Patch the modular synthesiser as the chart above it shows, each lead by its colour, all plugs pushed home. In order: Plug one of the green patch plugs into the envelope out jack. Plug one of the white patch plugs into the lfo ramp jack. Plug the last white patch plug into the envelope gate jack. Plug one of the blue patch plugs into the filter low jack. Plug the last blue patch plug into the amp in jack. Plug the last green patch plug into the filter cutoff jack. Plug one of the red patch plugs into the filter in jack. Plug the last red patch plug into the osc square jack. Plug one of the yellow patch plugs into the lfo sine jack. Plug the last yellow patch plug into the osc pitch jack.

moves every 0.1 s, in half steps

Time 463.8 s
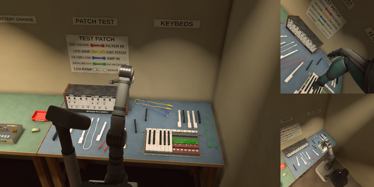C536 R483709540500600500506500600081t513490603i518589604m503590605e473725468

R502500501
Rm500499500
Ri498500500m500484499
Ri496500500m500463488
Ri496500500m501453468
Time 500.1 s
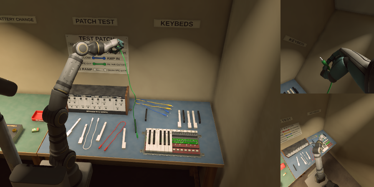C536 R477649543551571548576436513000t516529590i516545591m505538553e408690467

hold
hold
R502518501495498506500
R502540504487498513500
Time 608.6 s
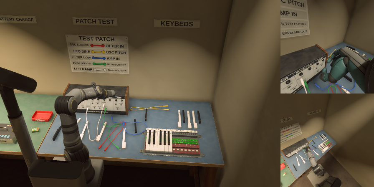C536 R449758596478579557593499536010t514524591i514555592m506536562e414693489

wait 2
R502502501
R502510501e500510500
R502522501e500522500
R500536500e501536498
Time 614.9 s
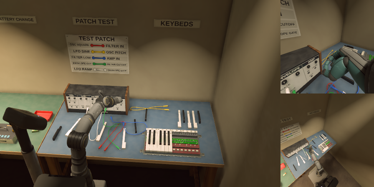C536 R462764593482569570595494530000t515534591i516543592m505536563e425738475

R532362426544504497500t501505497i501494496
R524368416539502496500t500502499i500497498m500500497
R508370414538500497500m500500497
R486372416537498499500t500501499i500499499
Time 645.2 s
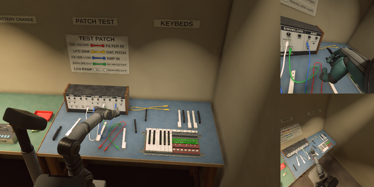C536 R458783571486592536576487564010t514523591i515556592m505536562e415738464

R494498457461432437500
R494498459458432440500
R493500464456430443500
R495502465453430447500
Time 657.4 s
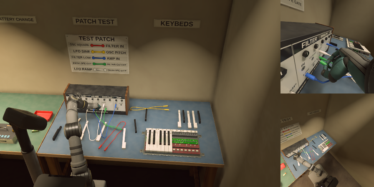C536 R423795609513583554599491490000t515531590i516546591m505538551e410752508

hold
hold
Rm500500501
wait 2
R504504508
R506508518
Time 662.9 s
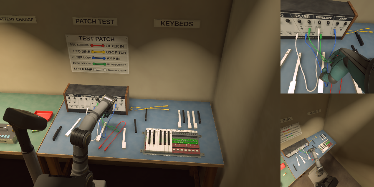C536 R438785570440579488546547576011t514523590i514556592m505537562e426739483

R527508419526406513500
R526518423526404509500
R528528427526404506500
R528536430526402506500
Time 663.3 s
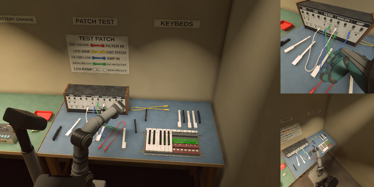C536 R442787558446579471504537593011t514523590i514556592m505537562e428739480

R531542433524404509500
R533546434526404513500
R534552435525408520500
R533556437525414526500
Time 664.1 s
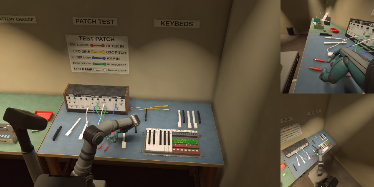C536 R452805538463580452421501561011t514523590i514556592m505537562e441745492

R504530495
R501516498
hold
hold
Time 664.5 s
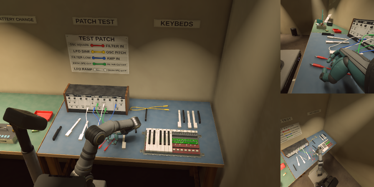C536 R453808538464579451419500559011t514523590i514556592m505537562e442746494

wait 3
R486502491
R472508480499502502500
R462520474
R465532474
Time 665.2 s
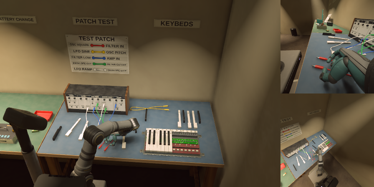C536 R450809536464579451419500559011t514523590i514556592m505537562e440745492

R475540483
R488540490
R497528497498500499500
R500516500
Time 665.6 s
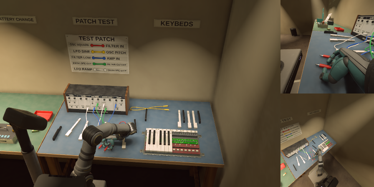C536 R446816533463579451420500560011t514523590i514556592m505537562e440744491

hold
hold
hold
Rt500502501i500497500
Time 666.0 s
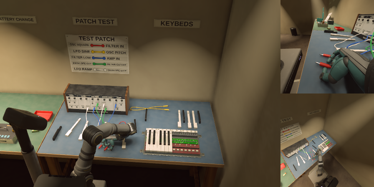C536 R446816533463579450420500559010t514523590i515556592m505537562e440744491

Rt500504500i500495500
Rt500504500
Ri500495500
Rt500502500i501495500
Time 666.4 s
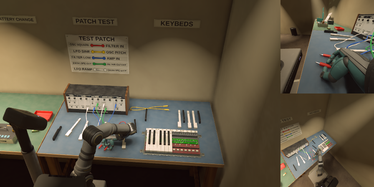C536 R446816533463579450420500559005t515527590i515552592m505537562e440744491

Rt500502500i501495500
Rt500502500i501495500
Rt500498500i500495500
Rt501504498i501495497
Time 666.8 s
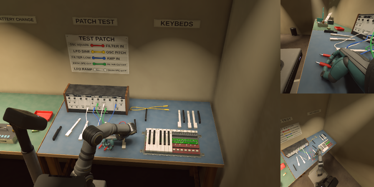C536 R446816533464579450420500560002t515528590i516548592m505537562e440744491

Rt502516491i503485489m500500498
Rt504525482i506479480m500500497
R500500500t503522485i504481485
Rt503519489i504483489m500500497
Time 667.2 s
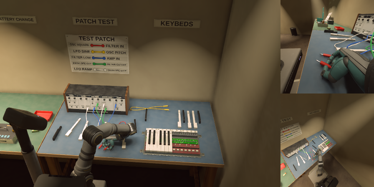C536 R446816533464579450420500560000t515530589i516545590m506537560e440744491

Rt502515493i503487493
Rt501513493i502488493m500500497
hold
Rt502513492m500500497
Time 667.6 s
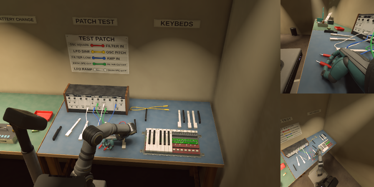C536 R446816533464579450420500560000t515530590i516546591m506537556e440744491

hold
R500496500
R500480500m500501498
R497456503501504498500
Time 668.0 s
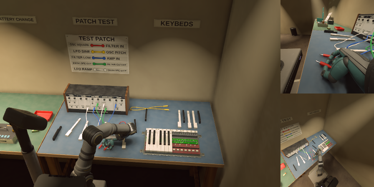C536 R446815533463579450420500560000t515529590i517546591m506537554e440744491

R484422513506522492500
R470396527510542488500
R459390554500566487500
R453396580485580493500
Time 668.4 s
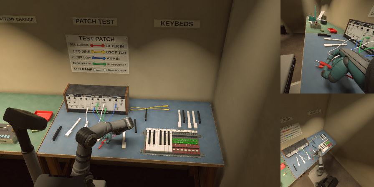C536 R442801537460583460432502574000t515529590i517546591m506538553e432740482

R456412596468588502500t502516490i502485490
R460424597455588508500t503519488i503483488
R463434591447588508500t504521485i504481485
R464440586442586505500t504524483i505479483
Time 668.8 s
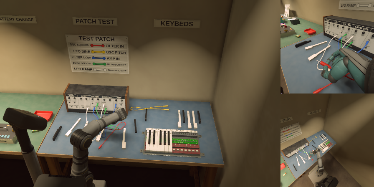C536 R436789550444576467469518593000t515530590i516545591m506538553e428739479

R465442582443586495500t505526480i506478480
R465444578446584484500t504526479i506477479
R465444575453586472500
R465448575461586466500
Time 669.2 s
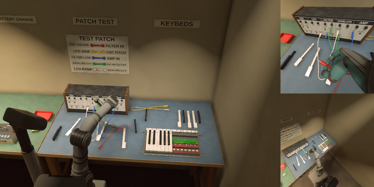C536 R428778565432569475520550584000t515531590i516546591m506538553e427739481

R464458573470588458500
R462470575479588452500
R461488574490588446500
R463504571500586443500
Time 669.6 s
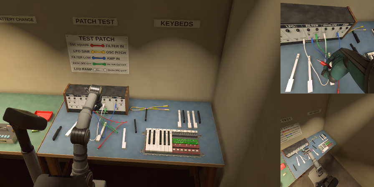C536 R423773578445583494568549554000t515531590i516546591m506538553e424740488

R464524566509582438500
R467538560519578435500
R466550558528570430500
R467556556539562426500
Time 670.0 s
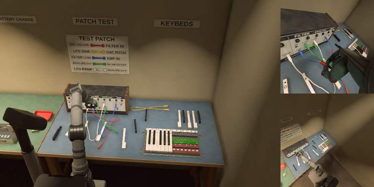C536 R418778589481596519597516519000t515531590i516546591m506538553e418744497

R472560557549552427500
R475560560555540429500
R483558566551528441500
R489552568541518456500
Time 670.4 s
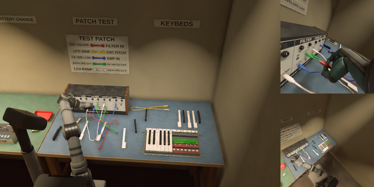C536 R415788599526586544597475492000t515531590i516546591m506538553e407751506

R496542562526510475500t505524480i506477480
R502530551
R503516531
Rt503521484i505480484m500500499
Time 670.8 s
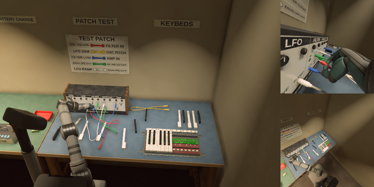C536 R414794609537577552593466484000t515531590i516546591m506538553e403759514

R505500504500500500500t502518488i504483488m500500498
R503500500t502514491i503486492
R503500500t502512492i503488493
Rt502513492
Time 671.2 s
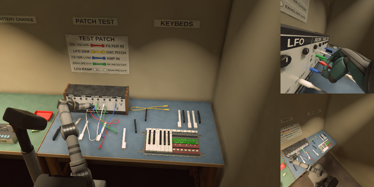C536 R415794609537577552593466484000t515530590i516546592m506538551e402759514

hold
Rm500500501
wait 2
R505506507497496500500
R508512512496492502500
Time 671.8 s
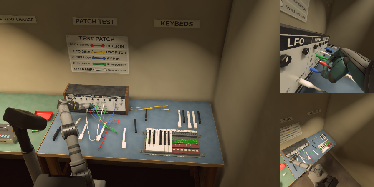C536 R415794609537577552593466484000t515530590i516546592m506538552e403759514

R511514519496490502500
R508510522496492502500
R506504518
R504500514
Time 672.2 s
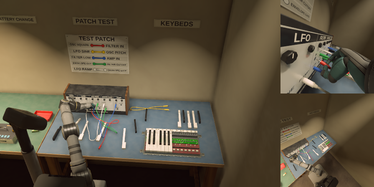C536 R416796612534579551594466490000t515530590i516546592m506538552e403761516

R502498510500498500500
hold
hold
hold
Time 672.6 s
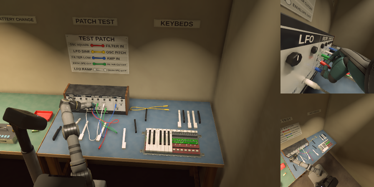C536 R416796614534579552594466490000t515530590i516546592m506538552e403761517

hold
R502500501
hold
hold
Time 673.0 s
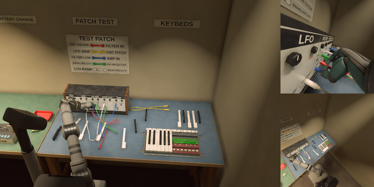C536 R416796614534579552594466490000t515530590i516546592m506538552e403761517

hold
R500494500
R499492502
R497488503
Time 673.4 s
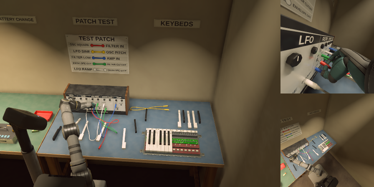C536 R416795614534579552594466490000t515530590i516546592m506538552e403761517

R499488504t502516490i504485489m500500501
R499490507t501515492i503486491
Rt502517489i504484488
R501498508t503520487i505482485
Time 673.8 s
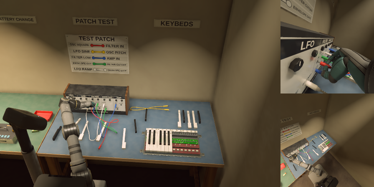C536 R415794614534579552594466490000t514530590i516546592m506538553e403762517

R500500510t504522484i505479482
R500500516t505525482i506478480
R499502517t505526479i506476477
R499500517
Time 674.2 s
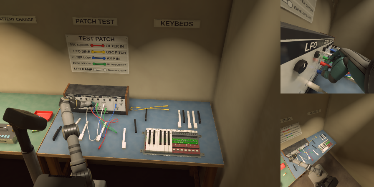C536 R415794615534579551594466490000t514530590i516546592m506538553e403764518

R501500518i507476477
R499502520
R501502518
R499502514
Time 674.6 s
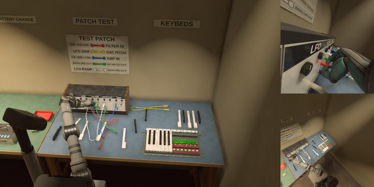C536 R415794617534579551594466490000t513531589i515547592m506538553e402766520

hold
hold
hold
hold
R500502503t503514492i503484490
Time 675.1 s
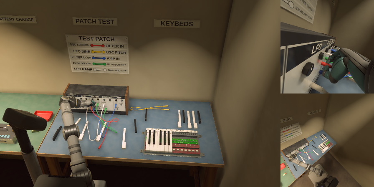C536 R415794617534579552594466490000t512532589i515547592m506538553e402767521

R500502497t501500500i500499500
Rt500499500i500501500
R499500494t500498500i500501500
R494484482t500498499i500501499
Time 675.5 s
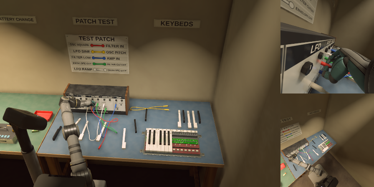C536 R415794617534578552594466490001t513530589i515549593m506538553e402765519

R492462462497500503500t500497500i500502500
R503442430490494522500t500493501i499507499m500499503
R524432404479488545500t501494501m500500505
R549438388467478566500i499504499m500500505
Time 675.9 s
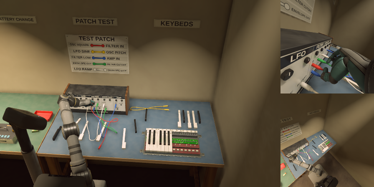C536 R415787608525584549597475494009t513524590i515555592m506537555e406755511

R561450387460466575500m500500505
R564466390457450576500t501500501m500499504
R560476394461436571500m500499504
R552490398467424560500
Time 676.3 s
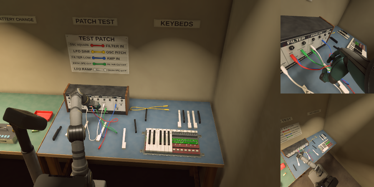C536 R423781589478594527597517519011t514523591i514556591m506536561e420742491

R544502404473414550500
R532516413479406539500
R524526419482402532500
R515532427489400527500
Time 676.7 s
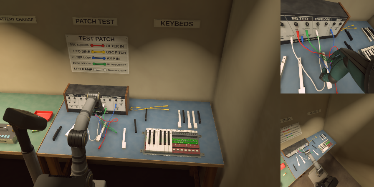C536 R428782574451587500574542552010t514523591i514556591m506536562e423739481

R511534432491398524500
R510534436498396524500
R512536438503396525500
R515536440507398529500
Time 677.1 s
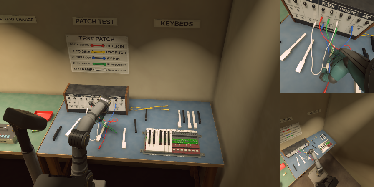C536 R430788561450579463522552583010t514523591i514556591m506536562e425739481

R518536440513400531500
R524536442519402536500
R534540442526406541500
R544542448533414548500
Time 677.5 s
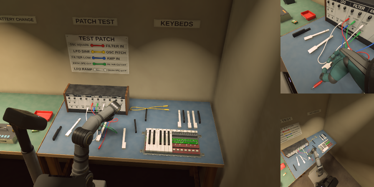C536 R433793551460575447472545585010t514523591i514556591m506536562e429740485

R549546455537422550500
R546550462537434550500
R537554473532446546500
R524552483524464535500e548526533
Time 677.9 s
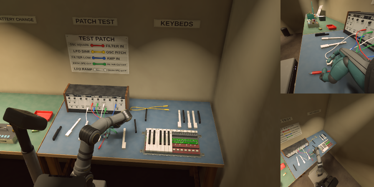C536 R441802543462575445426512566010t514523591i514556591m506536562e437744492

R512546492514478521500
R505530497
hold
hold
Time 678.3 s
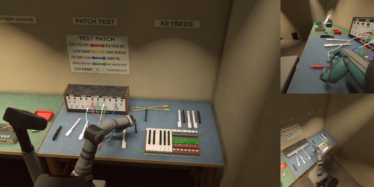C536 R443808542460574446419500559010t514523591i514556591m506536562e441746495

R500500500500500500500
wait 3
R488502493500490500500
R477506484500478500500
R468512476500464500500
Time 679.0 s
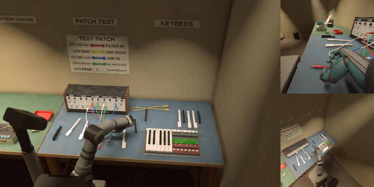C536 R442808541463574444417500556010t514523591i514556591m506536562e441746495

R466516475500458500500
R468524479500456500500
R475532483500462500500
R485536490500474500500
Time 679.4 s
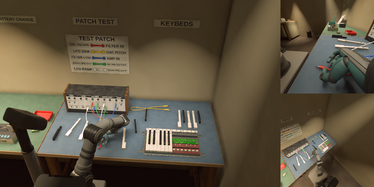C536 R437812537477574437406500535010t514523591i514556591m506536562e439747497

R494532495
R498522499
hold
hold
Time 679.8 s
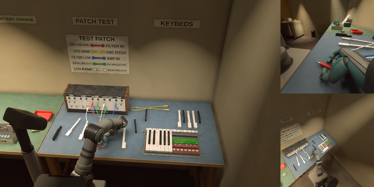C536 R436816536480574436404500530010t514523591i514556591m506536562e440748499

hold
hold
Rm499500501
Rt500505500i501495500
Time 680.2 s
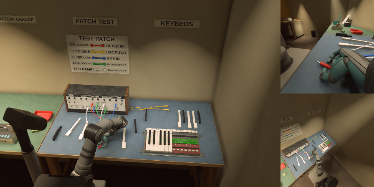C536 R436816536481574436404500529010t515523591i514556591m505536562e440748499

hold
hold
Ri500495500
Ri500495500
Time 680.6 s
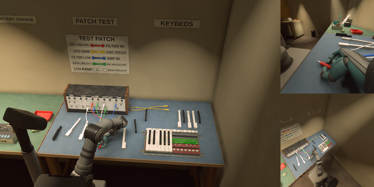C536 R436816536481574436404500529004t515527591i515551592m505536562e440748499

Rt499502500i500495500
Rt499500500i500495500
Rt500498500i501495500
Rt501510494i502490494m501500499
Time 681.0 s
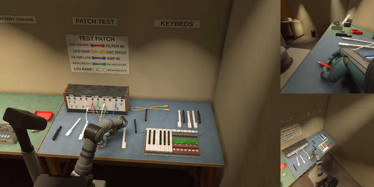C536 R436816537480574436404500529002t515527591i515547592m505536562e440748499

Rt503522486i505482485m501500497
Rt504529478i506478477
R502500501t503525483i505480482m500500497
Rt503523485i505481484m500500497
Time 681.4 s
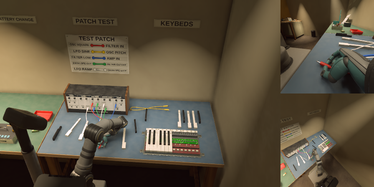C536 R436816536480574436404500530000t515529590i516545591m506536559e440748499

Rt503523484i505480483
Rt504525481i506478480m500500497
Rt504527478i506476477
Rm500500497
hold
